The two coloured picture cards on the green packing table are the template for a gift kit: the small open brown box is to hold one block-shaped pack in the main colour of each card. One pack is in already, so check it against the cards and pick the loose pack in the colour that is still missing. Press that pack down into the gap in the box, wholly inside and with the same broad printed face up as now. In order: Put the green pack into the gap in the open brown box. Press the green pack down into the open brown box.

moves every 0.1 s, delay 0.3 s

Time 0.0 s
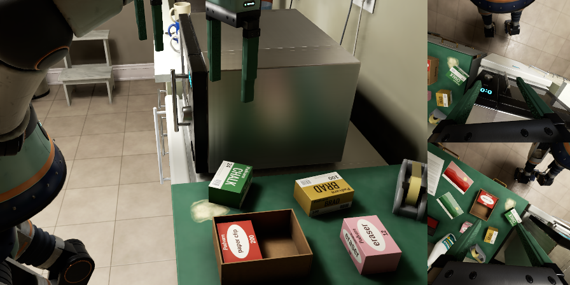C532 R503567400499600500448499585080e450529357 L461574476500600500447500585080e399528507

hold
R500503503500499500500
R501508507500497500500
R502518514500494500500
R503528522500490500500
R503536528500487500500
R503540531500486500500
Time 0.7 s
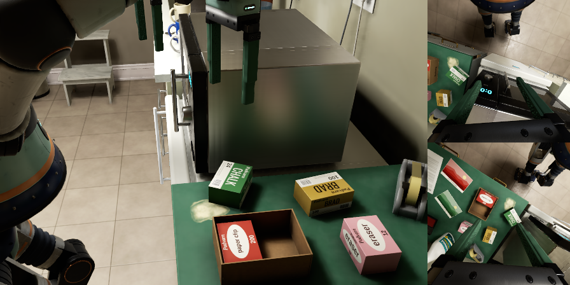C532 R504570402499600500445499584080e450530357 L461574476500600500447500585080e399528507

R503541530501485500500
R503542528501485500500
R503541525500486499500
R503542522500486499500
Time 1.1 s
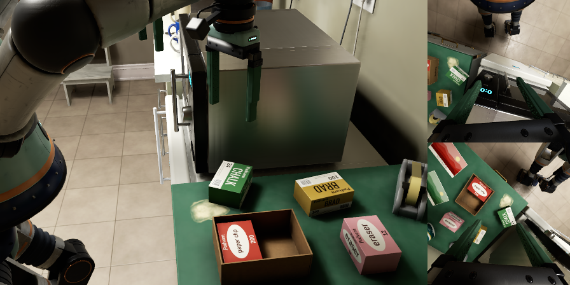C532 R505586414499600500430499571080e456532361 L461574476500600500447500585080e399528507

R502544518501486500500
R502543514501487500500
R502542511500488499500
R501541510500488500500
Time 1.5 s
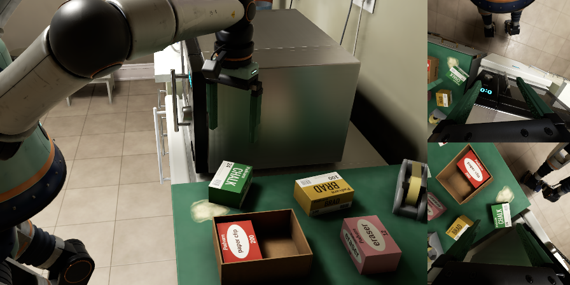C532 R506605425499600500416500554080e462536367 L461574476500600500447500585080e399528507

R501532507500490500500
R501523504500493500500
R500512502
R500504501501499499500
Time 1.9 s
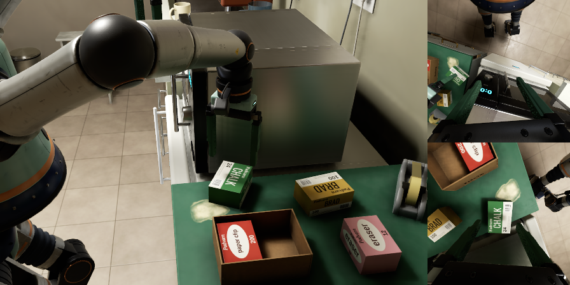C532 R506623429499600500408499538080e468542371 L461574476500600500447500585080e399528507

hold
R500500499500500500500
hold
R500502500
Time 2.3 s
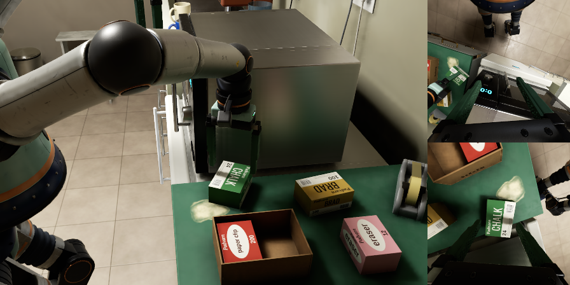C532 R506627430500600500406500534080e470544373 L461574476500600500447500585080e399528507

R499505501
R499508501500501500500
R499511500
R499511500
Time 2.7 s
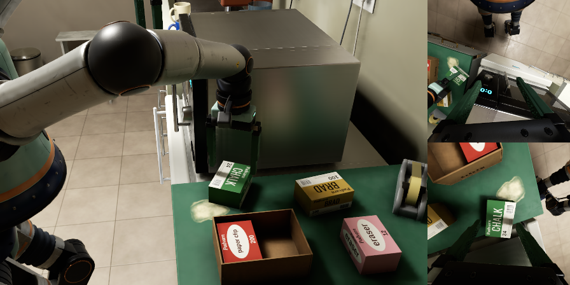C532 R506628430500600500406500534080e470544372 L461574476500600500447500585080e399528507

R500509500500500500495
R500506500
R500503500
R500501500500500500495
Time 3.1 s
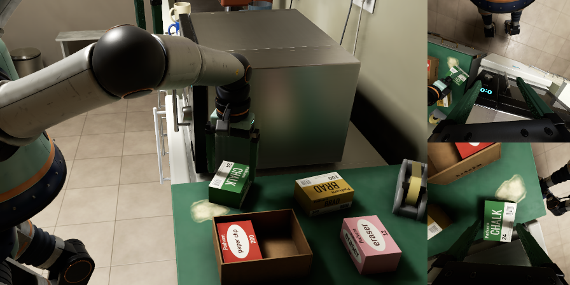C532 R506632430500600500406500534080e471546373 L461574476500600500447500585080e399528507

hold
R500500500500500500495
hold
hold
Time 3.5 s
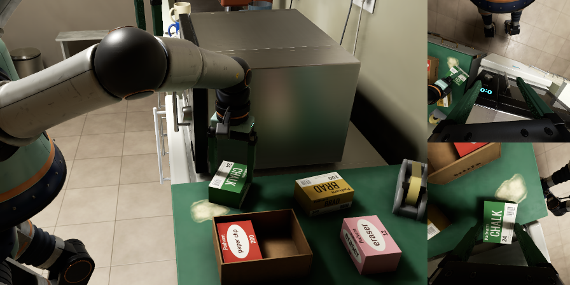C532 R506634430500600500406500534070e471546374 L461574476500600500447500585080e399528507

hold
R500495500500500500505
R500488500
R500476500
R501466499
R503460493500498500500
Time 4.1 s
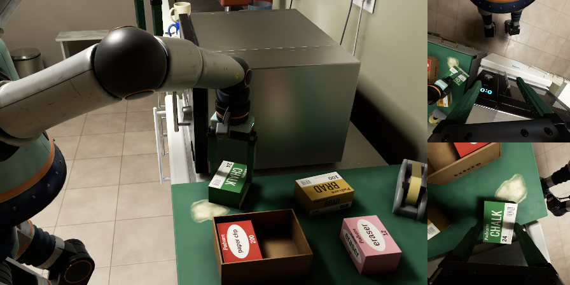C532 R506633430499600500406499534070e471546373 L461574476500600500447500585080e399528507

R506462484500495500500
R512476470500491501500
R518489458500487501500
R521498451499485500500
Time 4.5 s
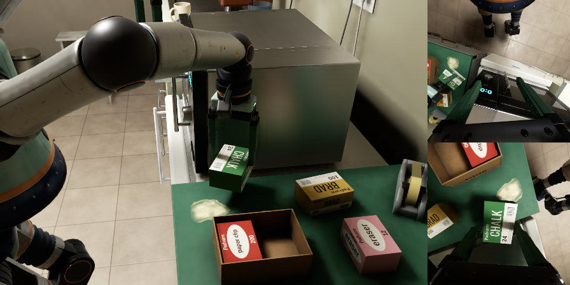C532 R507620429500600500406500533070e468542371 L461574476500600500447500585080e399528507

R520500451499485500500
R520500451499485500500
R520500452499485500500
R518502458500486500500
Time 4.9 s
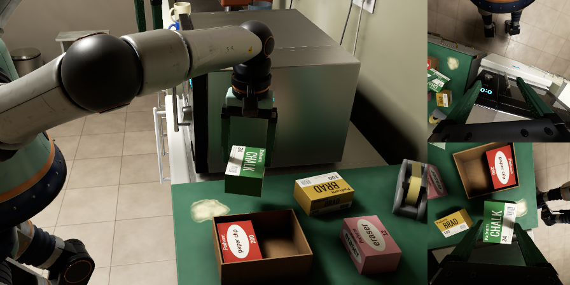C532 R514613412499600500401499516070e465545360 L461574476500600500447500585080e399528507

R514503466500489500500
R510504477499493499500
R505505488499496499500
R502504495
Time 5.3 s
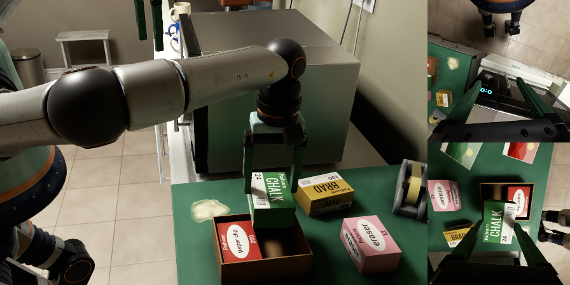C532 R522614392499600501400499494070e463551352 L461574476500600500447500585080e399528507

hold
hold
hold
hold
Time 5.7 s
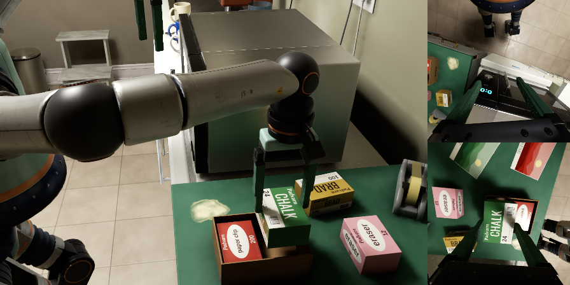C532 R525616385500600500401500487070e463553350 L461574476500600500447500585080e399528507

hold
R500499501
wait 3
R500503500
R500507499501500501500
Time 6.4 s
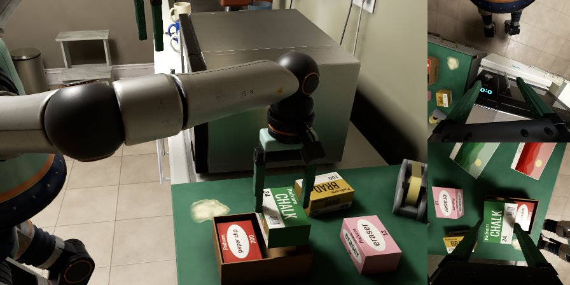C532 R525616385500600500401500487070e463553350 L461574476500600500447500585080e399528507

R500512499
R500515500
R500517500
R500516500
R500513500
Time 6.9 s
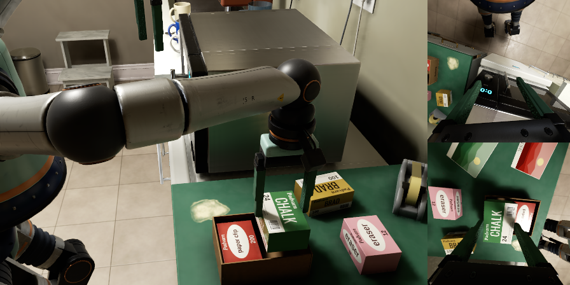C532 R525619385499600501401499487070e463554350 L461574476500600500447500585080e399528507

R500511500
R500508500
R500506500
hold
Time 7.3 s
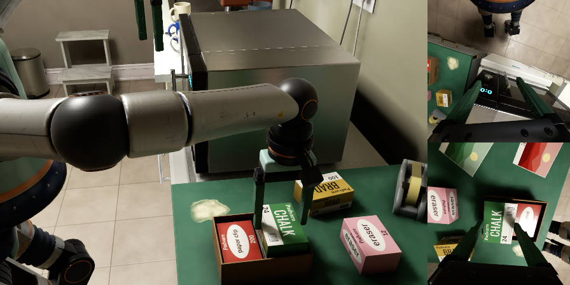C532 R525626385499600500401499487070e464556350 L461574476500600500447500585080e399528507

R500501500500500500511
R500499500
hold
R500499500
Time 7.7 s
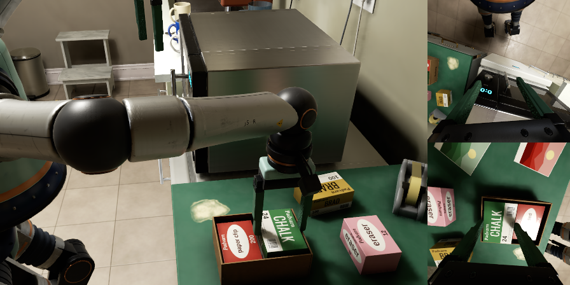C532 R526629385499600500401499487070e464557350 L461574476500600500447500585080e399528507

hold
hold
R500500500500500500460
R500500500500500500460
R500500500500500500460
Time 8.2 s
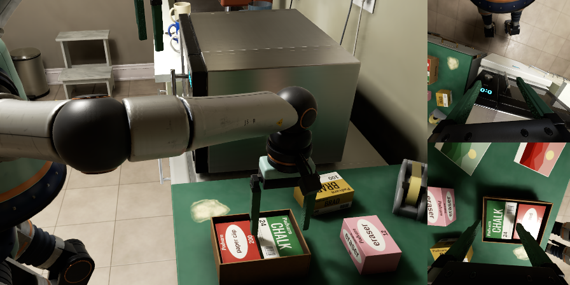C532 R526628385499600501401499487080e464557350 L461574476500600500447500585080e399528507

R500500500500500500466
hold
hold
hold
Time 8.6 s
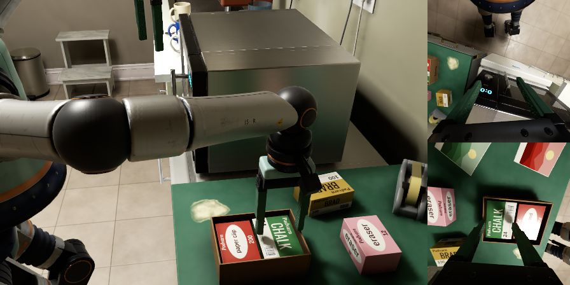C532 R526628385499600501401499487056e464557350 L461574476500600500447500585080e399528507

hold
R500501500
R500503500
R500505500
R500507500
